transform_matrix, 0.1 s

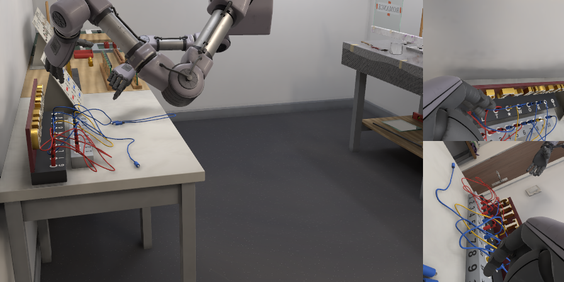R 440 -309 106, 54 21 -82, 12 94 33, 10, tips 15 29 124, 22 64 125, 5 44 74, -11 40 66, -27 37 60. L 498 250 368, -33 -83 -46, -84 3 55, 96, tips 15 12 123, 26 -105 124, 5 -106 125, -16 -106 122, -40 -102 103. Base. Camera 244 1759 648, -8 -94 -34, -100 9 0
right matrix: -0.835 0.124 0.536 0.440 0.276 0.937 0.214 -0.309 -0.475 0.327 -0.817 0.106; gripper: 0.010; thumb: 0.015 0.029 0.124; index: 0.022 0.064 0.125; middle: 0.005 0.044 0.074; ring: -0.011 0.040 0.066; little: -0.027 0.037 0.060
left matrix: 0.442 -0.835 -0.326 0.498 -0.562 0.025 -0.827 0.250 0.699 0.549 -0.459 0.368; gripper: 0.096; thumb: 0.015 0.012 0.123; index: 0.026 -0.105 0.124; middle: 0.005 -0.106 0.125; ring: -0.016 -0.106 0.122; little: -0.040 -0.102 0.103
base: 0.000 0.000 0.000

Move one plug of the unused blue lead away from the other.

right matrix: -0.786 -0.054 0.616 0.440 0.141 0.954 0.264 -0.293 -0.602 0.294 -0.743 0.077; thumb: 0.015 0.028 0.125; ring: -0.012 0.040 0.066; little: -0.027 0.037 0.059
left matrix: 0.442 -0.836 -0.326 0.498 -0.562 0.025 -0.827 0.250 0.699 0.549 -0.458 0.368
